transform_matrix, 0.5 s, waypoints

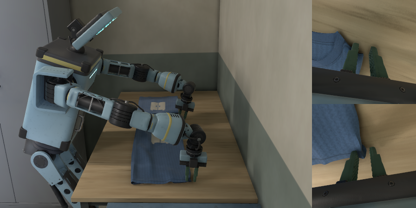R 612 -362 25, -9 1 -100, 100 -3 -9, 22. L 594 300 21, -24 0 -97, 97 -2 -24, 22. Base. Camera 529 -1630 831, -4 94 -34, 100 3 -3
right matrix: 0.028 0.995 -0.093 0.612 1.000 -0.028 0.005 -0.362 0.002 -0.093 -0.996 0.025; gripper: 0.022
left matrix: 0.015 0.971 -0.237 0.594 1.000 -0.016 -0.004 0.300 -0.007 -0.237 -0.972 0.021; gripper: 0.022
base: 0.000 0.000 0.000

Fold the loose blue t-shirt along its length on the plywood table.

right matrix: 0.028 0.999 0.021 0.636 1.000 -0.028 0.006 -0.362 0.007 0.021 -1.000 0.026
left matrix: 0.017 0.991 -0.129 0.619 1.000 -0.017 -0.004 0.300 -0.006 -0.129 -0.992 0.022
